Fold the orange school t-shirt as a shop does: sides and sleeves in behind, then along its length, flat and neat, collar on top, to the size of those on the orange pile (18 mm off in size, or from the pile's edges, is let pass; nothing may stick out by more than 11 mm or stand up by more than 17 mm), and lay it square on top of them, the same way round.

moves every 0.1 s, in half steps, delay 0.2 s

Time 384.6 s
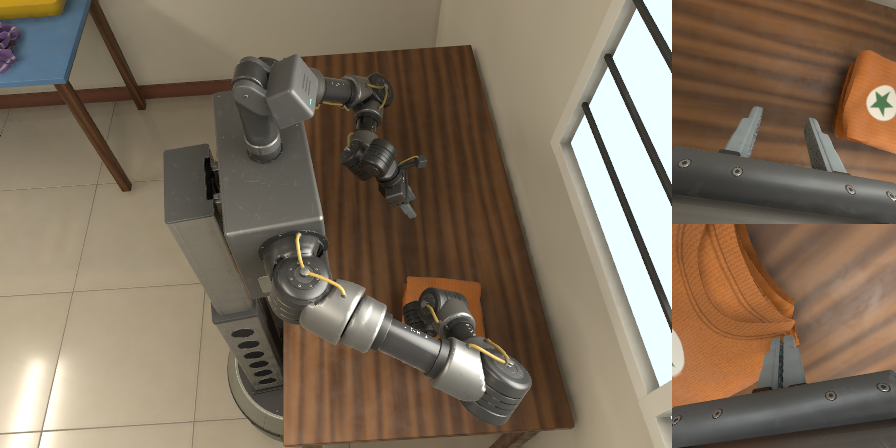C557 R532843369500600500459500409002e556744321 L537813462544589492496493400050e511778533

hold
R500500496
hold
R498500496
R499500498
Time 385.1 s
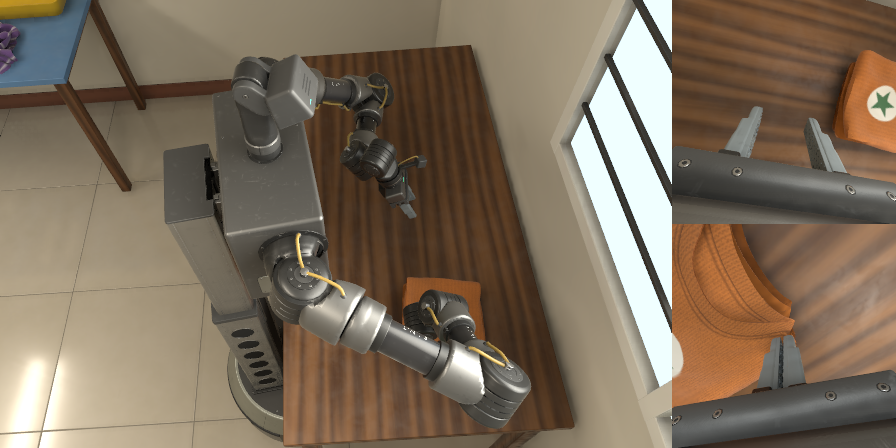C557 R532843368500600500459500409002e555743319 L537813461544589492496493400050e511778533

hold
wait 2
R500502500
R500504500
R500506500
R500506500500500500507
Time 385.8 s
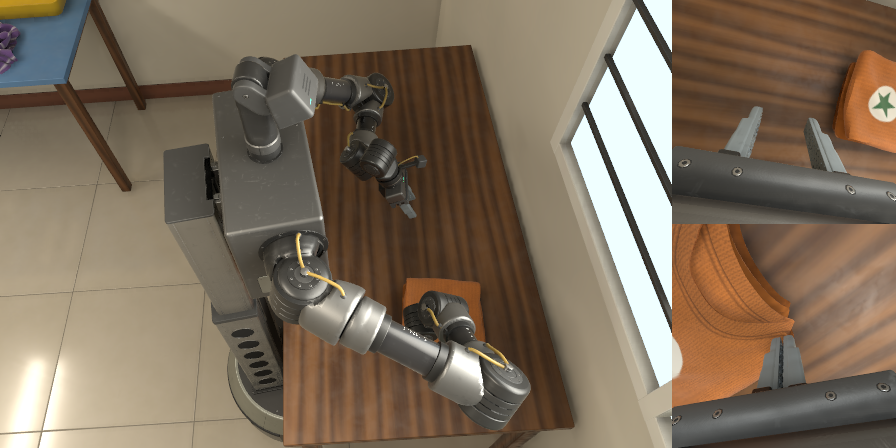C557 R532843368500600500459500409002e555744319 L537813462544589492496493400050e511778533

R498504496
R497500493500500500512e498496496
R497500493e501492497
R497500493500500500507e498496496
R497500493e497500493
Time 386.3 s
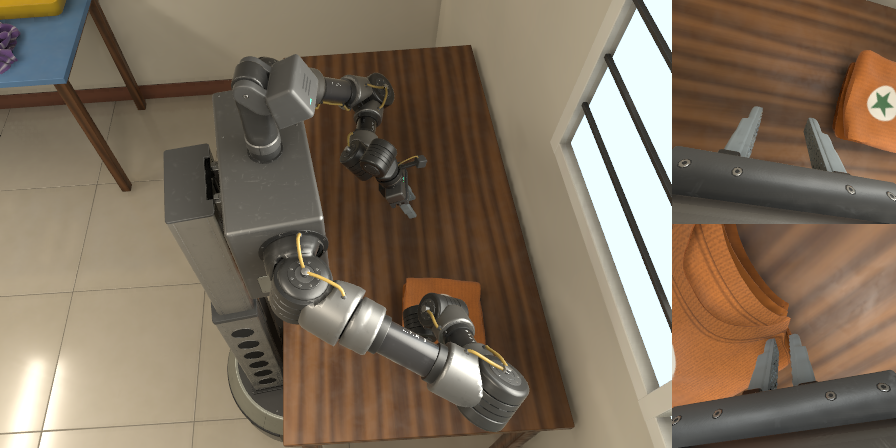C557 R532844367500600500459500409016e555744318 L537813461544589492496493400050e511778533

R497500493500500500507e496500491
R497500493e496500491
R497498493
hold
R499498498
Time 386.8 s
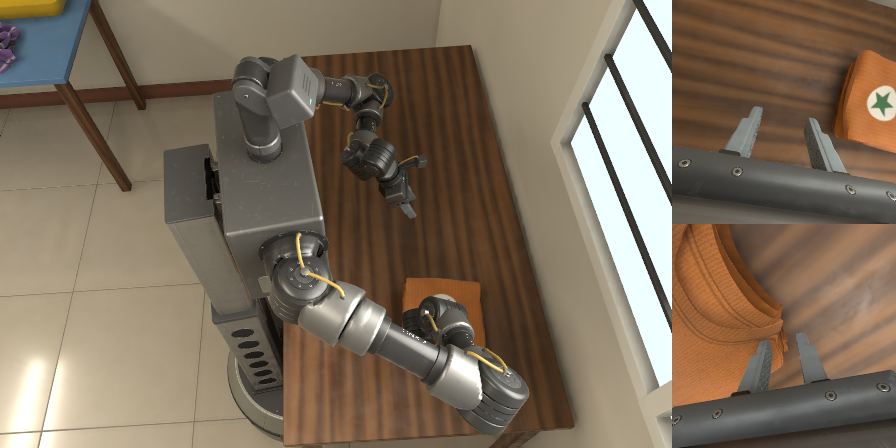C557 R531844365500600500459500409030e554743316 L537813461544589492496493400050e511778533

R500492500
R500482500
R500476500
R499474498499498498500
R503470497
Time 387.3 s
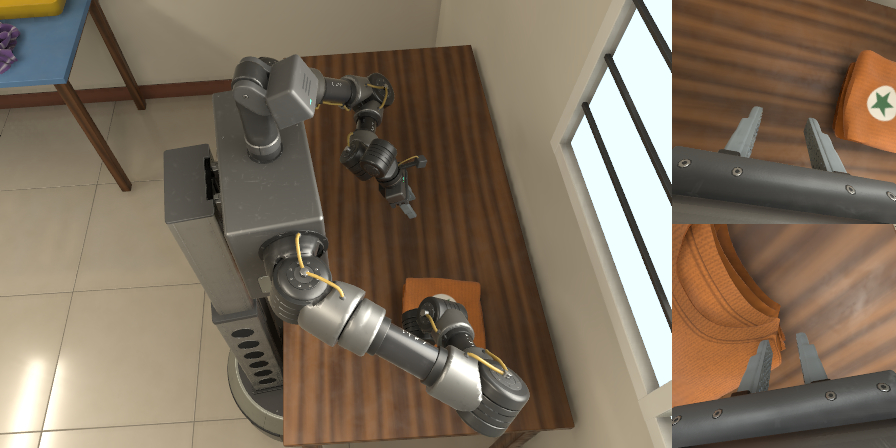C557 R531842364500600500459500409030e554742316 L537813461544589492496493400050e511778533

R505466496499496498500
R507462492501494497500
R508460488500494496500
R512458484499492494500
R517456479500488491500
